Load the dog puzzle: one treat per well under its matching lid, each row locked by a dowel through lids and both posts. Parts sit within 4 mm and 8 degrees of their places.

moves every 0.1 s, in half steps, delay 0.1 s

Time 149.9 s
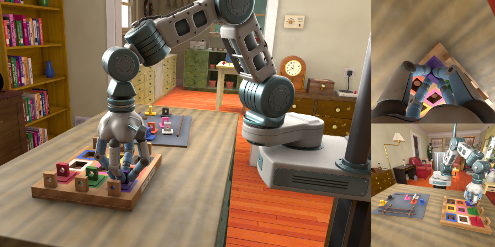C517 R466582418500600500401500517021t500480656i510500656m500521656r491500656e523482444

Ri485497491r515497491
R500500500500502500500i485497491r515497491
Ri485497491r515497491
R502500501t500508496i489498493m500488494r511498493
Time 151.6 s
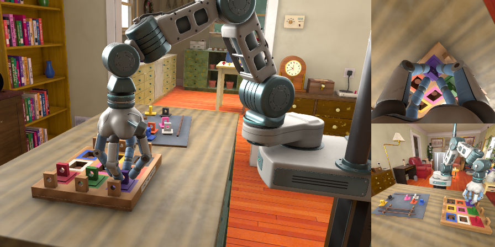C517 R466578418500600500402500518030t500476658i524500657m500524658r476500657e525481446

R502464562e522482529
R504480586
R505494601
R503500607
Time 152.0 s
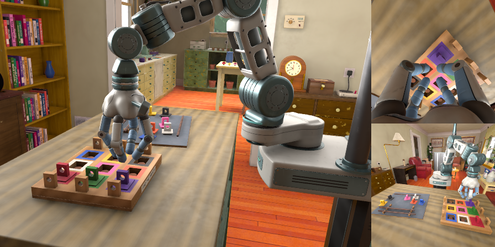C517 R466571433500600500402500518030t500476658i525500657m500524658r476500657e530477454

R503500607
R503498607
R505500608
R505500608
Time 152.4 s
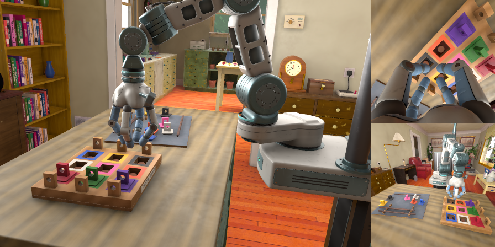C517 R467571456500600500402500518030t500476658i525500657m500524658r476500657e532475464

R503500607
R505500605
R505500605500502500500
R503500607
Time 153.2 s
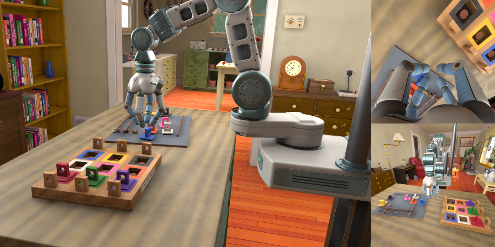C517 R469571501500600499402500518030t500476658i525500657m500524658r476500657e531474485

R505500605
R504502603
R505512594502502501500
R504522579
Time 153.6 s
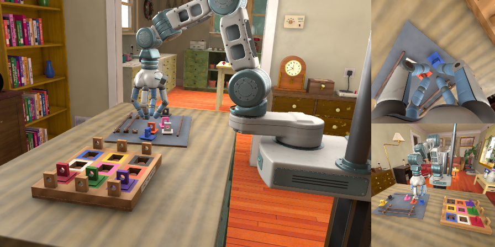C517 R470571521500600499402500518030t500476658i525500657m500524658r476500657e529476494

R501528549
R500528523
R499518506
R502506501
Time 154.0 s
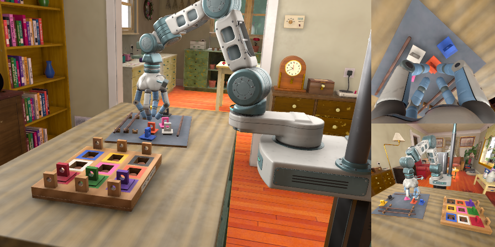C517 R470577533500600500402500519030t500476658i525500657m500524658r476500657e525478502

hold
hold
R498516499
R498534499
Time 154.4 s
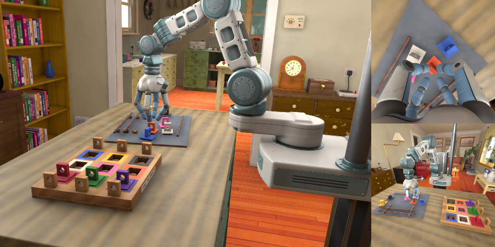C517 R470578533499600500402499519030t500476658i525500657m500524658r476500657e525478502

R500542500
R501536498
R502520501
R500506500
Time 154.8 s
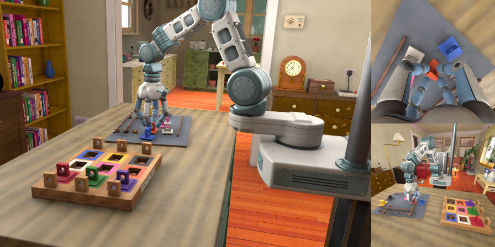C517 R470586533500600500402500519030t500476658i525500657m500524658r476500657e522480503

hold
Rt500506500i495500500m500495500r505500500
R500500500
Rt500506500m500495500
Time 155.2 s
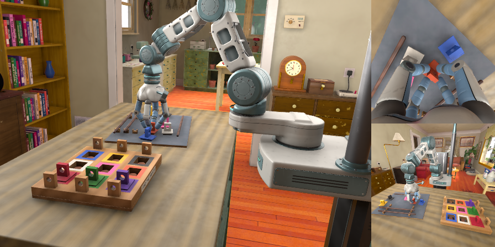C517 R470586533500600500402500519024t500479658i522500657m500522658r478500657e522480503

Rt500500499i495500500m500500499r505500500
Ri495500500r505500500
Ri495500500
Ri495500500r505500500
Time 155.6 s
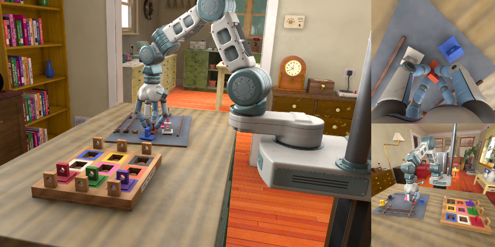C517 R470586533500600500402500519026t500478658i516500657m500523658r484500657e522480503

Ri495500500r505500500
Ri495500500r505500500
Ri495500500r505500500
Ri495500500r501500500
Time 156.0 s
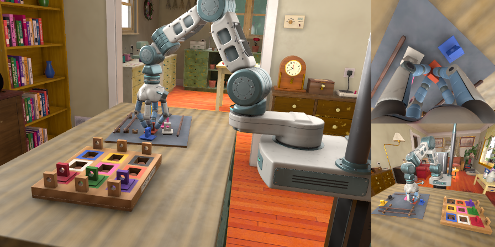C517 R470586533500600500402500519026t500478657i511500658m500523657r488500658e522480503

Rt500503499i496500498m500496499r504500498
Rt500507497i490500494m500489496r511500494
Rt500511495i485500490m500484493r517500490
Rt500508496i488500492m500488494r513500492
Ri489500494m500489495r512500493
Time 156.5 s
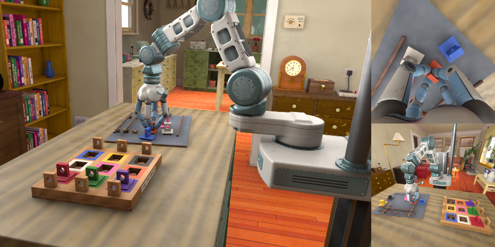C517 R470586533500600500402500519022t500480657i509500657m500521657r490500657e522480503

hold
hold
hold
hold
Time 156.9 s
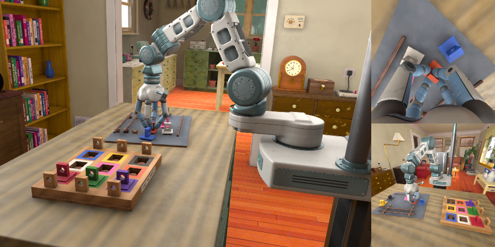C517 R470586533500600500402500519022t500480657i509500657m500521657r490500657e522480503

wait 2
R500484500
R500464496
R500442484
R500430465
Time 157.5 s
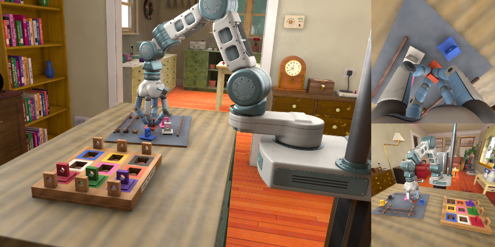C517 R470579532499600500402499519022t500480657i509500657m500521657r490500657e525478501

R499434436i488500493m500488495r512500493e528484445
R498448410t500509496i487499492m500487493r514499492
R497468396t500510496i485499491m500485493r516499491
R497484393t500511495i484499490m500484492r517499490
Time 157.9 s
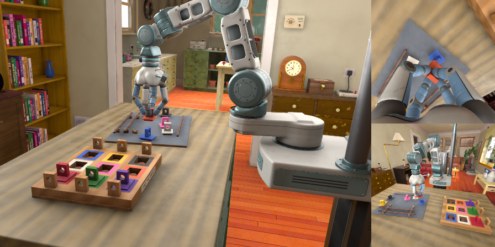C517 R470568514499600500402499519022t500480657i509500657m500521657r490500657e532475489

R498494391r517499490
R498498387
R500500388
R499500390499498497500
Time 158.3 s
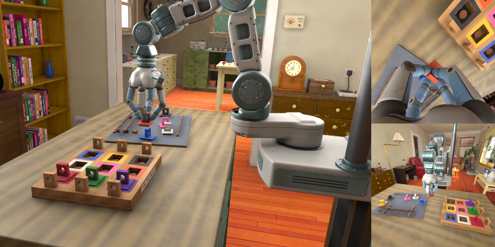C517 R470567491499600500402499519022t500480657i509500657m500521657r490500657e535473477

R498500391
R498500391
R499500390
R499500390499498502500
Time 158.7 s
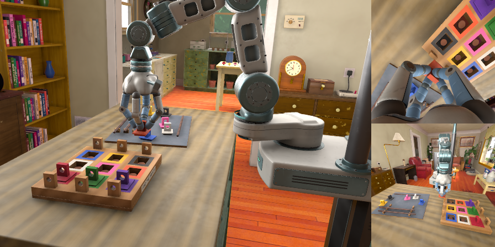C517 R469567467501600500402501518022t500480657i509500657m500521657r490500657e535474468

R497500389
R498500391i485499491m499484492r516499490
R499504401
R499508413
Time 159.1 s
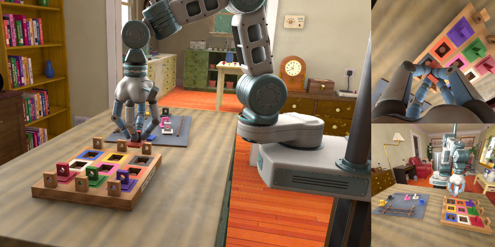C517 R469568444500600500402500518022t500480657i509500657m500521657r490500657e534475458

R500514442
R500520469
R499514490
hold
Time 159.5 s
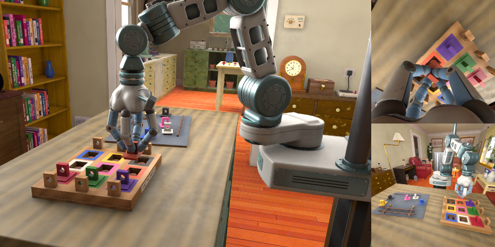C517 R468571436500600500402500518021t500480657i509500657m500521657r490500657e532476454

R500500500i485499491m499484492r516499490
Ri485499491m499484492r516499490
R499502502i485499491m499484492r516499490
R499514502i485499491m499484492r516499491
R502530501i485499491m499484492r516499491
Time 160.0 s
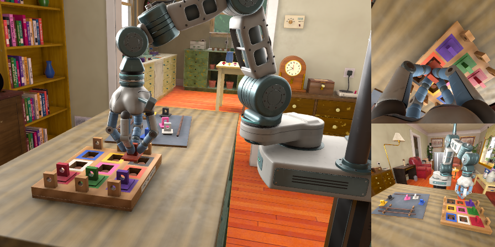C517 R468572436500600500402500518021t500480657i509500657m500520657r490500657e531476454

R502540501i485499491m499484492r516499490
R501540498i485498491m499484492r516499490
R500534500i485498491m499484492r516498490
R502526501i485498491m499484492r516498490
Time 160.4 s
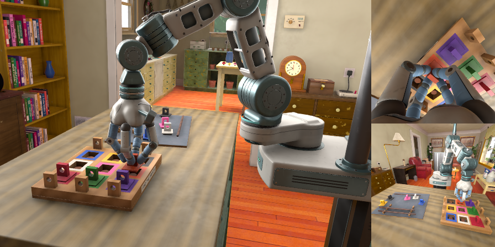C517 R468580435500600500402500518021t500480657i509500657m500520657r490500657e528478453

R502514501i485498491m499484492r516498491
R500504500i485498491m499484492r516498491
Ri485498491m499484492r516498491
Ri485498491m499484492r516498490
Ri485498491m499484492r516498490
Ri485498491m499484492r516498490
R497500501t500508496i489499493m499488494r512499493
Rt500503499i496500498m500496498r504500498
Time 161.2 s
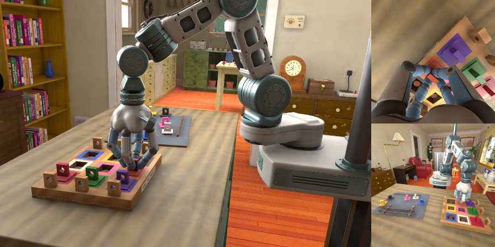C517 R469582436500600500402500518021t500480657i509500657m500520656r490500657e527478453

R496498502t500499500i501500500m500501500r499500500
R499498502t500497500i503500500m500503500r497500500
Rt500495500i505500500m500505500r495500500
hold
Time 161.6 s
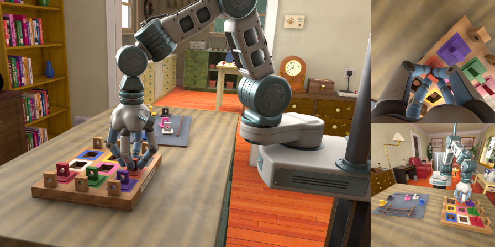C517 R468582436500600500402500518026t500477657i512500657m500523657r488500657e527478453

Rt500499500m500501500
Rt500502500i510500500m500498500r491500500
Rt500502500m500498500
R500498500t500500501m500499501r492500501
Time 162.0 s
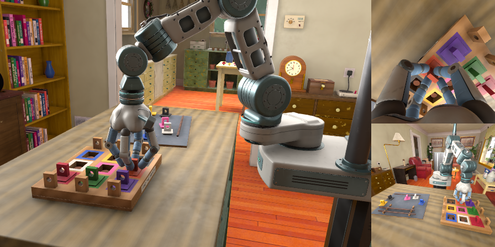C517 R468582436500600500402500518029t500476657i518500657m500524657r481500657e527478453

R500484500i504500501
R501468503t500495501i506500501m500504501r494500501
R502452515t500496500r495500500
R504446533500498500500m500504500
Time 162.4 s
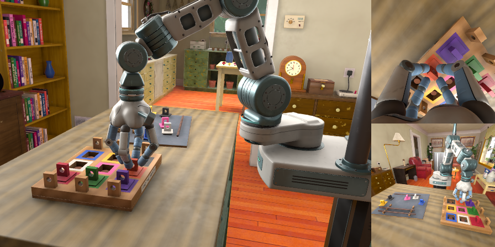C517 R468577436500600500402500518033t500473658i525500658m500526658r474500658e530477454

R507458562500494500500
R511476591501490498500
R512490605501490498500
R512496608500490500500
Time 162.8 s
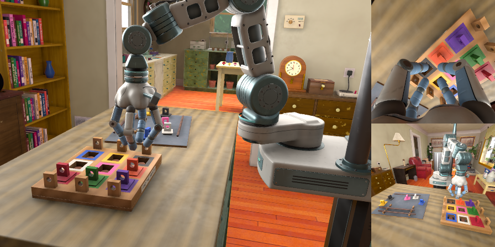C517 R470570451500600500401500513038t500472658i528500658m500528658r471500658e535474463

R512500608500488500500
R514500609501488498500
R514500609501490498500e508496537
R514500609501490498500
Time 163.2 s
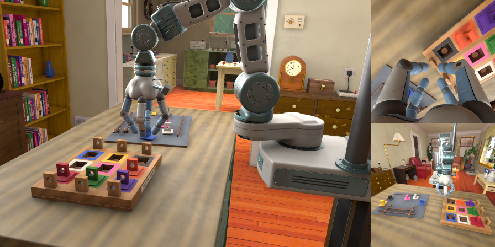C517 R473569474500600500400500504038t500472658i528500658m500528658r471500658e538473473

R512500608500490500500
R511500609500490500500
R511500609500490500500
R512500608503488499500
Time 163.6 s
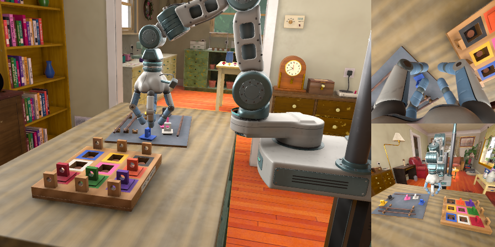C517 R476569498500600499400500497038t500472658i528500658m500528658r471500658e538473483

R512500608503488499500
R514500609500490500500
R514500609500490500500
R512500608502490501500
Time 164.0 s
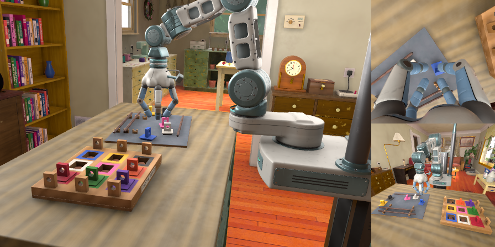C517 R479570521500600499401500488038t500472658i528500658m500528658r471500658e537473494

R513502606502490501500
R513508606500490500500
R511520595500490500500
R508532577502492501500
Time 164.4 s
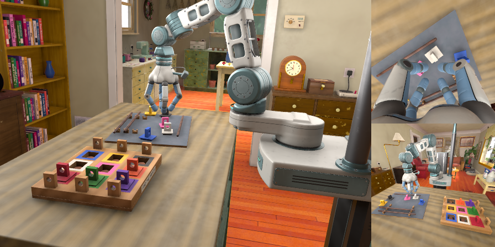C517 R481571543500600499402500481038t500472658i528500658m500528658r471500658e534475507

R506534545
R502530520502498501500
R501518505
R500506500
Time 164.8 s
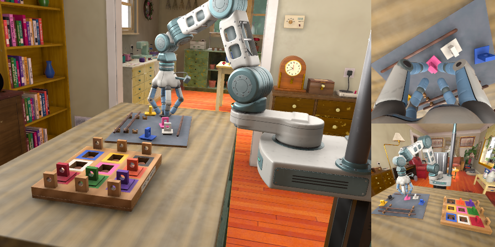C517 R482577552500600500403500478038t500472658i528500658m500528658r471500658e532477512

hold
hold
R498518499
R498534499t500505500i494500500m500495500r505500500
